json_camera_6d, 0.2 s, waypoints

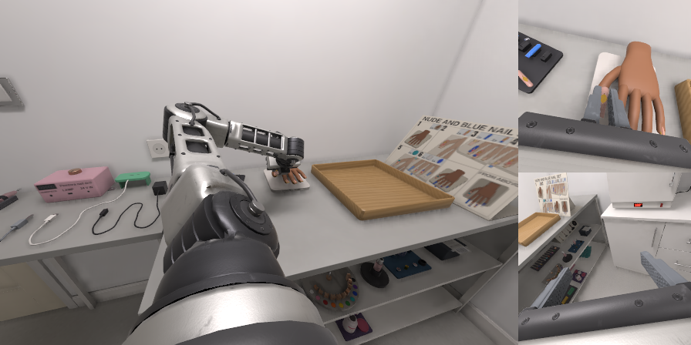R 394 280 -211, 64 8 76, 71 32 -63, 110. L 70 -16 700, -13 24 96, 98 -8 16, 12. Base. Head 78 27. Camera 396, 0 -89 -45
{"right": {"position": [0.394, 0.280, -0.211], "rotation": [0.297, -0.944, -0.144, 0.709, 0.319, -0.629], "gripper": 0.110}, "left": {"position": [0.070, -0.016, 0.700], "rotation": [-0.116, -0.968, 0.221, 0.984, -0.082, 0.157], "gripper": 0.012}, "base": [0.000, 0.000, 0.000], "head": [1.360, 0.471]}

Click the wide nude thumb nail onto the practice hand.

{"right": {"position": [0.394, 0.280, -0.211], "rotation": [0.297, -0.944, -0.143, 0.711, 0.319, -0.627], "gripper": 0.110}, "left": {"position": [0.070, -0.020, 0.695], "rotation": [-0.116, -0.968, 0.221, 0.984, -0.082, 0.159], "gripper": 0.000}, "base": [0.000, 0.000, 0.000], "head": [1.357, 0.471]}
